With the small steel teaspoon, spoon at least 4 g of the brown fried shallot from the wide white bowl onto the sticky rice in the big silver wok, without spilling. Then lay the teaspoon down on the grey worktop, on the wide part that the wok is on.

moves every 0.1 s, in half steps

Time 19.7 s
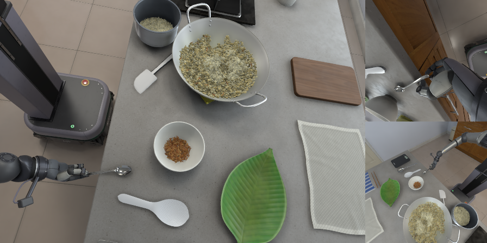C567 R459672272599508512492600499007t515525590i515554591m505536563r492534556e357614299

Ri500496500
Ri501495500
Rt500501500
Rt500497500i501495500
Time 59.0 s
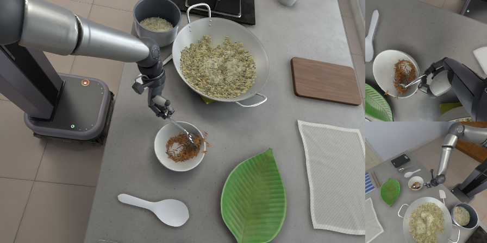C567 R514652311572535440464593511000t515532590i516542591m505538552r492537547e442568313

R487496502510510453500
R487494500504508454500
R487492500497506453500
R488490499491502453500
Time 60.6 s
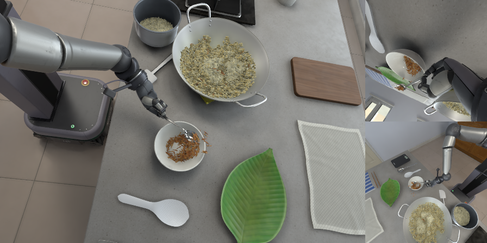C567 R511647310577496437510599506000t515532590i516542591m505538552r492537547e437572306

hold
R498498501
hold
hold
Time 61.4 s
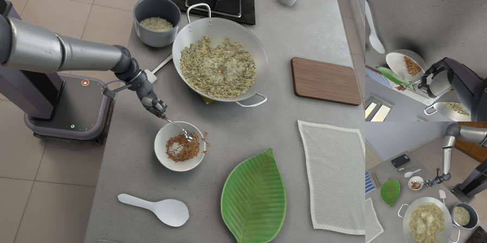C567 R511647310577496437510599506000t515532590i516542591m505538552r492537547e437572306

hold
hold
hold
hold
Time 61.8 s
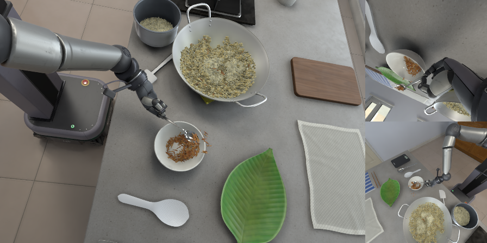C567 R511647310577496437510599506000t515532590i516542591m505538552r492537547e437572306

hold
hold
hold
hold
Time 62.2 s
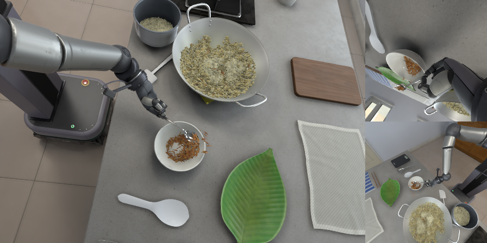C567 R511647310577496437510599506000t515532590i516542591m505538552r492537547e437572306

hold
hold
hold
hold
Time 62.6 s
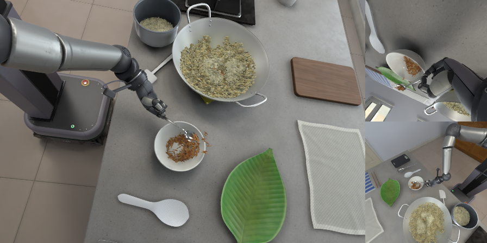C567 R511647310577496437510599506000t515532590i516542591m505538552r492537547e437572306

hold
hold
hold
hold
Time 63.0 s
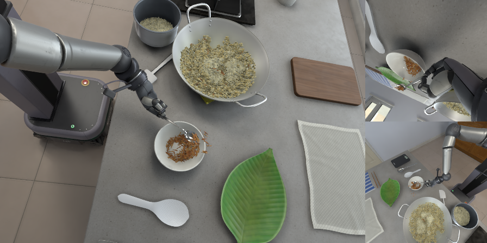C567 R511647310577496437510599506000t515532590i516542591m505538552r492537547e437572306

hold
hold
hold
hold
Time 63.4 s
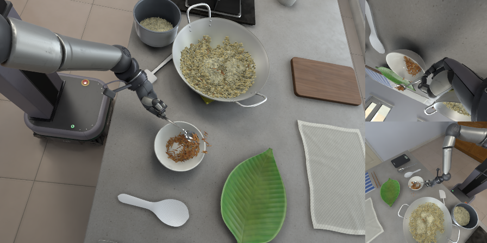C567 R511647310577496437510599506000t515532590i516542591m505538552r492537547e437572306

hold
hold
hold
hold
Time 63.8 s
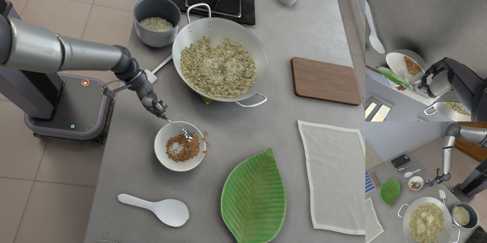C567 R511647310577496437510599506000t515532590i516542591m505538552r492537547e437572306

hold
hold
hold
Rt501510495i502490493
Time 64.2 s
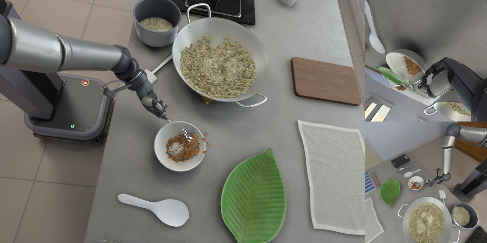C567 R511647310577496437510599506000t515532590i516542591m505538552r492537547e437572306

hold
hold
hold
hold
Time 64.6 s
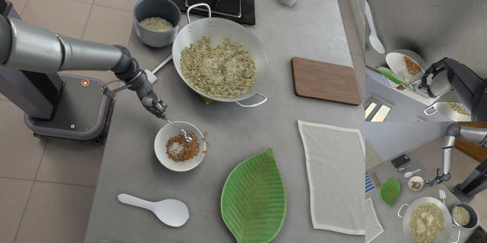C567 R511647310577496437510599506000t515532590i516542591m505538552r492537547e437572306

Ri502491493
Rt501506497i501493495
hold
hold
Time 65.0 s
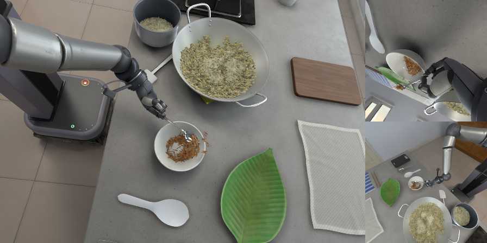C567 R511647310577496437510599506000t515532590i517542591m505538552r492537547e437572306

R502488513498494501500
R503478525499488503500
R508462539497480504500
R510452548497474504500
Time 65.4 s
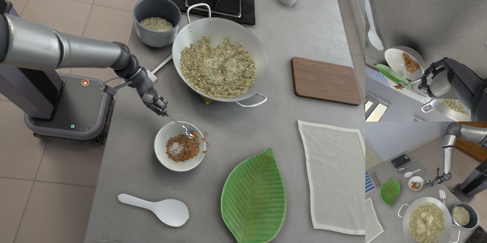C567 R512644313580496441509599506000t515532590i517542591m505538552r492537547e437570306

R512448556498470505500
R514450560496468506500
R519458566496464506500
R524470573495462507500
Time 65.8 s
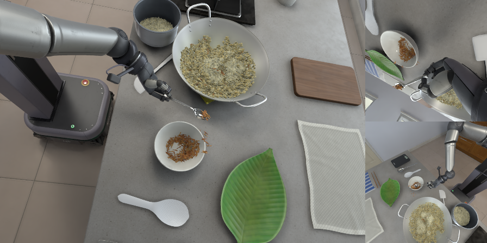C567 R515637322590498455504600505000t515532590i517542591m505538552r492537547e435565306

R527478578495458507500e512472525
R531482581493458508500e517474530
R532482580494456510500e517472534
R533484577491458513500
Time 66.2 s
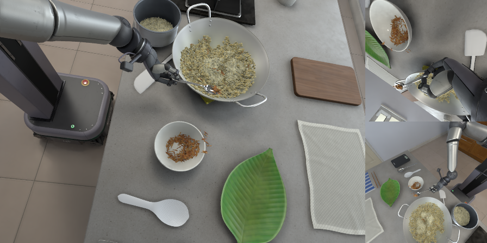C567 R520634335597501477499600502000t515532590i517542591m505538552r492537547e437560311

R531486567486460527500
R528488557479464539500
R528488549475470548500
R529486541474474546500t502508496e526440621
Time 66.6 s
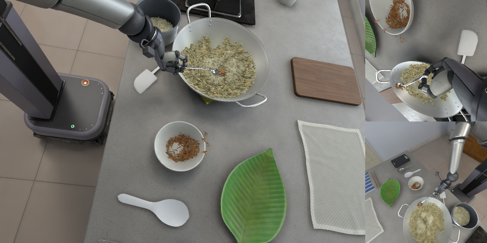C567 R525633346598519497481598491000t515532590i517542591m505538552r492537547e441551324

R529484537470476544500t502510495i501491494e523474582
R527484529466474544500t503511494i502490493
R520490519458470545500
R516492510453466545500t503510495i502491494
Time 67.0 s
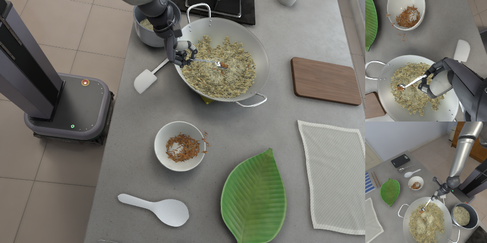C567 R529631350591542504462587469000t515532590i516542591m505538552r492537547e445548335

R513492505448464543500t502507497i501493496
R514492502446462540500
R514490502442462537500i501493496
R518492505442462537500i500493495
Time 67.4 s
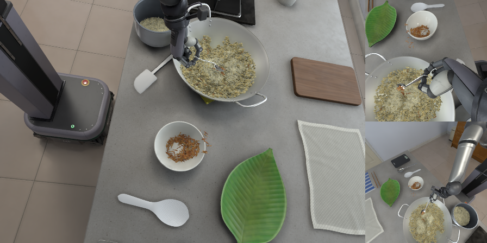C567 R531631351579561506454566441000t515532590i518542591m505538552r492537547e449553340

R519492506443464534500
R520494510445466534500
R519492511452470530500t502508496i501492495
R513490509466476526500t502509496
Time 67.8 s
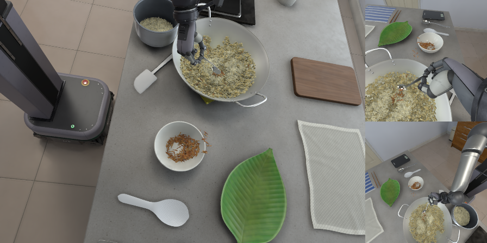C567 R535631351564577498459531414000t515532590i517542591m505538552r492537547e454558350

R505482502477486518500t502509495
R493470486489500510500
R479454466495514503500
R462436441498530496500t502508496i502493495
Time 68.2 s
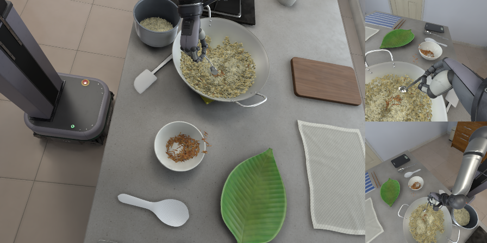C567 R534627350557582492460519410000t515532590i516542591m505538552r492537547e454559352

R447434419500540491500
R436448405499548489500
R432470393497550490500e470460457
R432490389496552493500
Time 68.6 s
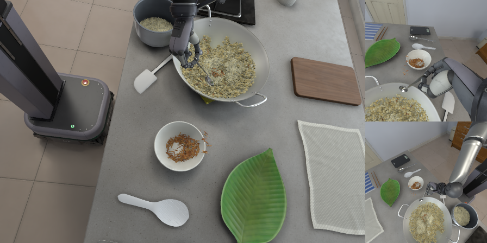C567 R526618335558579478441522422000t515532590i516542591m505538552r492537547e449551344

R436508387496550493500
R438526388496548493500
R443550392496546493500
R446574399496542495500
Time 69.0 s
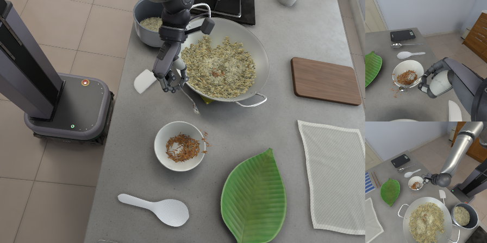C567 R517621318554576464425523438000t515532590i516542591m505538552r492537547e446550337

R453586409496538495500
R462584423496532497500
R472564443496524497500
R482538467
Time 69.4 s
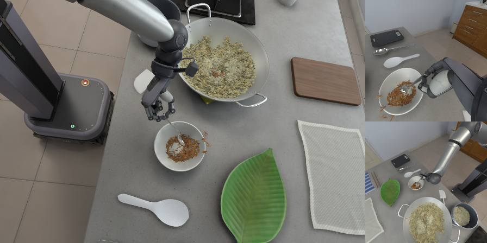C567 R509635302546574451414524456000t515532590i516542591m505538552r492537547e449557332

hold
hold
hold
hold
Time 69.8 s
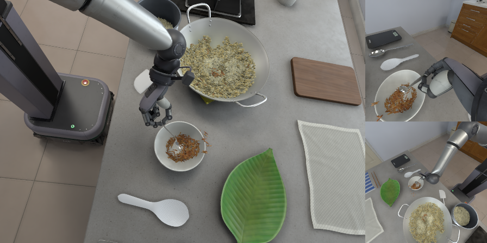C567 R508637300545574449413524458000t515532590i516542591m505538552r492537547e449558331

hold
hold
R493504512488504503500
R484512521478510509500
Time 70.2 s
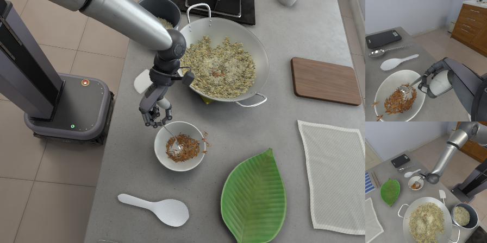C567 R508637300544573449412523458000t515532590i516542591m505538552r492537547e449559331

R476522529466516512500
R474528533461518515500
R476534528464516513500
R480536523473512509500
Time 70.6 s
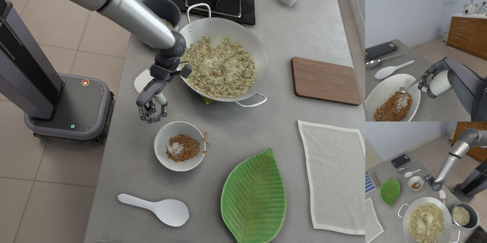C567 R504641303535566434408511462000t515532590i516542591m505538552r492537547e455566340

R492536515485510505500
R504536513495510498500
R523532515502512490500
R539528521504514485500
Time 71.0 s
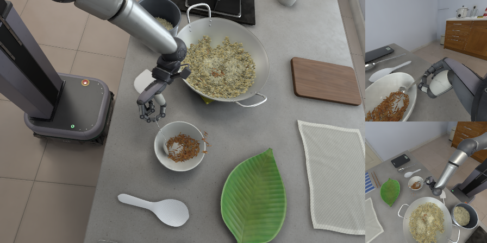C567 R504648305529561426405506468000t515532590i516542591m505538552r492537547e458574343

R550520525506514479500
R553514527505512478500
R550506525505510473500
R541502520507508470500
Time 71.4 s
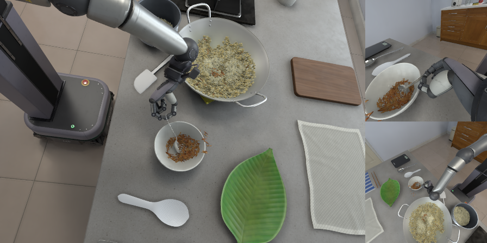C567 R513651309530559425405518475000t515532590i516542591m505538552r492537547e459584347

R528500515511508463500
R518500509515506457500
R506500504516504455500
R498502501517500452500e487422473
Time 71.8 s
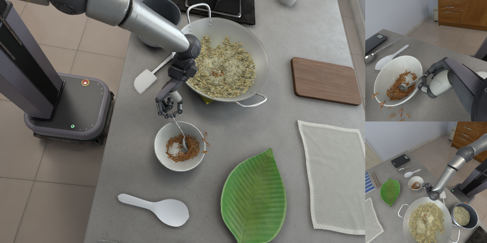C567 R517651311540557428410540481000t515532591i516542591m505538552r492537547e459580345

R492502502517500452500
R489504501517500454500
R487504500517500454500
R488506499518500455500
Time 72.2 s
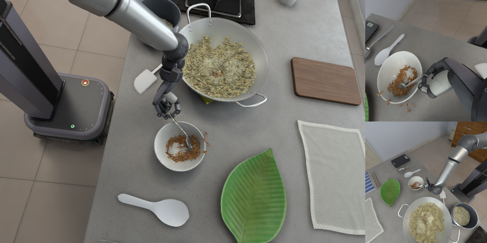C567 R516652311555550433424564486000t515532590i516542591m505538552r492537547e456569341

R490506498521502456500
R492504502522504458500
R494502501524506457500
R495500503525508459500
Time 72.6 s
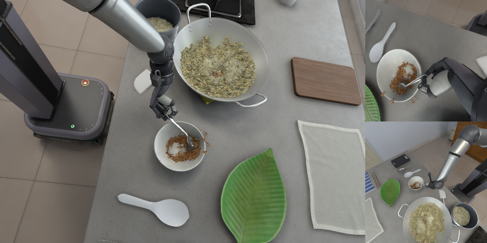C567 R516652311565543438442581495000t515532590i516542591m505538552r492537547e453562337

R492498502524510457500
R490496503523512455500
R488494503520512455500
R487494502518512455500
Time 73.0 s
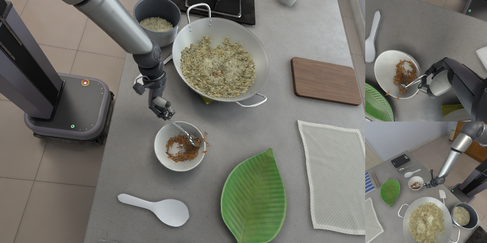C567 R515652310571534439464593509000t515532590i516542591m505538552r492537547e450556338

R486494503514510455500
R485496501507508454500t501508495
R487492500500506453500
R491488500492502453500e485526425
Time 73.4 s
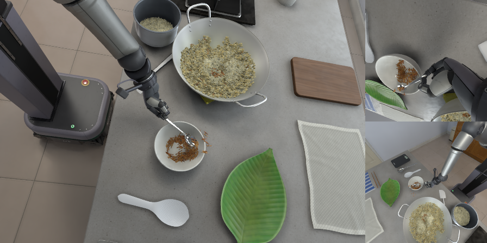C567 R513651310574520436487598515000t515532590i516542591m505538552r492537547e449555335

R493480499487500455500t501508496e486528431
R493476499482498464500i501494496e488526444
R493480499486500476500e491518464
R496486502i501493496e496510482
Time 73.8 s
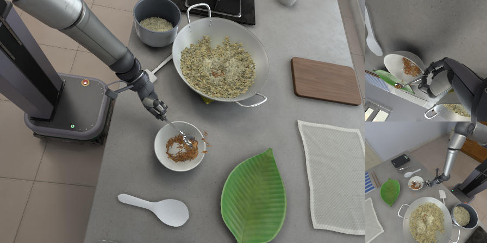C567 R512648309576501435507599509000t515532590i517542591m505538552r492537547e447559325

R499494503496500495500
hold
R498498501
hold
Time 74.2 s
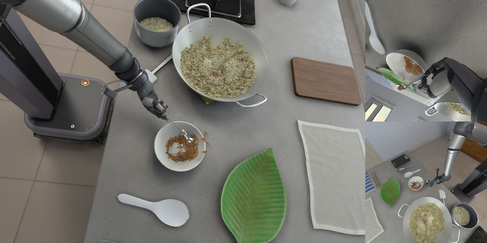C567 R512647309576496435510599506000t514532590i516542591m505538552r492537547e447559324

hold
hold
hold
Re489518468
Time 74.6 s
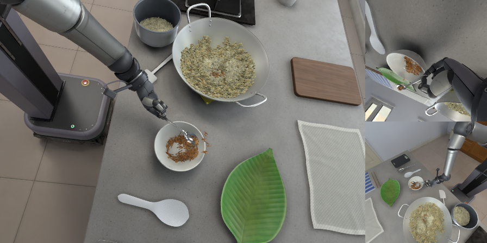C567 R511647309576496435510599506000t514532590i516542591m505538552r492537547e446559324

Re472532434
Re462552414
R498498501e457560412
Re456566419
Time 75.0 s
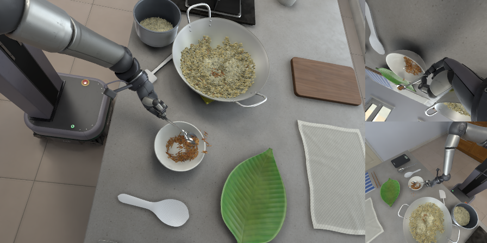C567 R511647309576497435510599506000t514532590i516542591m505538552r492537547e442566313

Re455572426
Re455576435
Re455576444
R499496498e457576454
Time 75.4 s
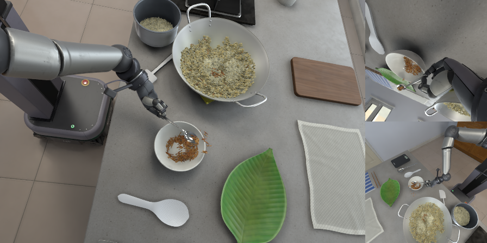C567 R511647310576497435509599506000t514532590i516542591m505538552r492537547e435577302

Re461572461
hold
hold
hold
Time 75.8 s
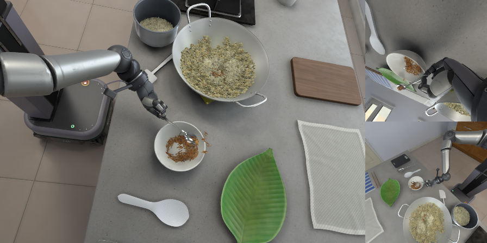C567 R511647309576496435510599506000t514532590i516542591m505538552r492537547e430586298

R499498503
R498498501
hold
hold
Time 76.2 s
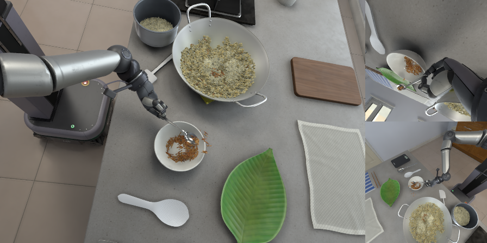C567 R511647309576496436510599506000t514532590i516542591m505538552r492537547e430586298

hold
hold
hold
hold
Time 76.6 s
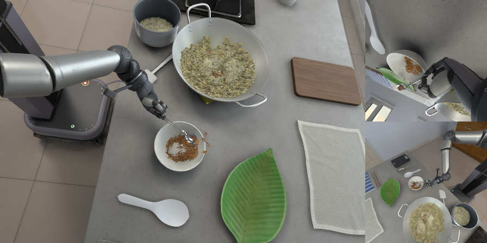C567 R511647309576496436510599506000t514532590i516542591m505538552r492537547e430586298

hold
hold
R503488514500496500500
R505478529498490501500
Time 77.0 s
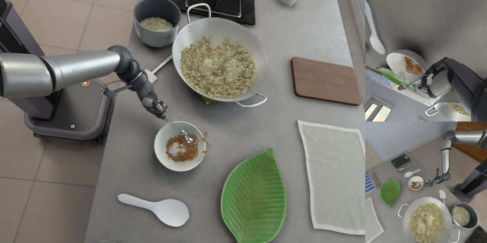C567 R511647309577496436510599506000t514532590i516542591m505538552r492537547e430586298

R510464544497482504500
R513456554497476504500
R515450562498472505500
R516452565498470505500
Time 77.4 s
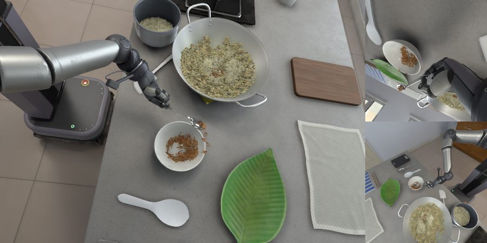C567 R514641317583497445507600506000t514532590i516542591m505538552r492537547e430583298

R520458573496468506500
R524468577495466507500
R528478584495464507500
R531482587495462507500
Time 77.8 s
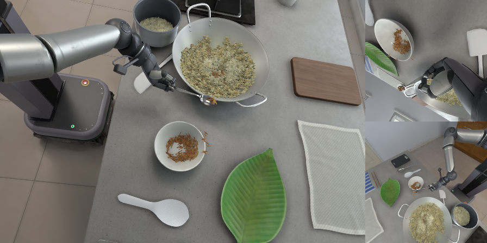C567 R517636328591499459503600505000t514532590i516542591m505538552r492537547e433580300

R534484588495462507500
R536484587495462507500
R533484582492464515500
R533486577487464524500
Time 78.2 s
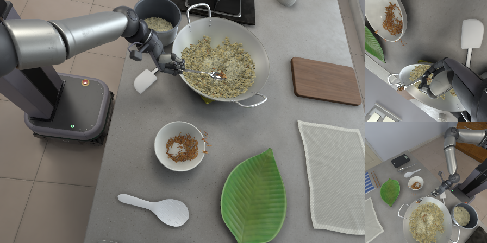C567 R523633344598504481497600501000t514532590i516542591m505538552r492537547e438577305

R533488568480466537500
R534488561473468549500
R534488555466470554500
R534486550463470556500
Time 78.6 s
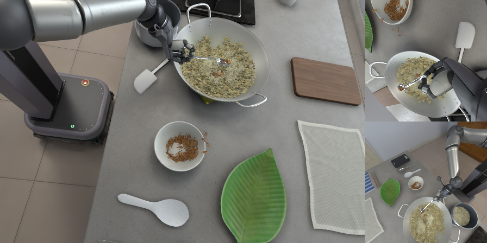C567 R528632353598522495478597488000t514532590i516542591m505538552r492537547e445570315

R527488536458468552500
R520488519452466548500
R516490506447464542500
R515490499443464539500
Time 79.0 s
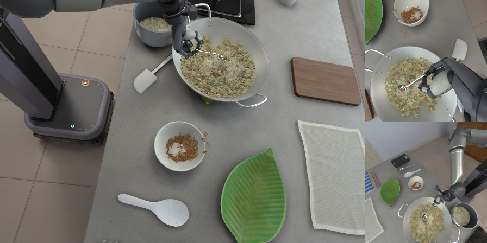C567 R533631359586551503456578456000t514532590i516542591m505538552r492537547e451567328

R516490501442462537500
R518490505442462537500
R519492506442462537500
R520494508444464536500
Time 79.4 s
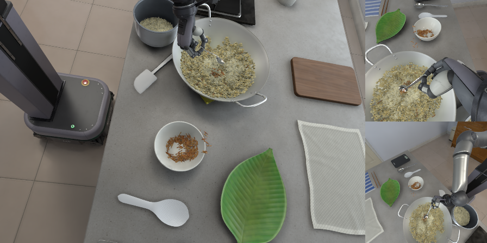C567 R536631358575566502454554429000t514532590i516542591m505538552r492537547e455567339

R518492509451468533500
R514488511461474526500
R509484505474484519500
R500476496484492512500
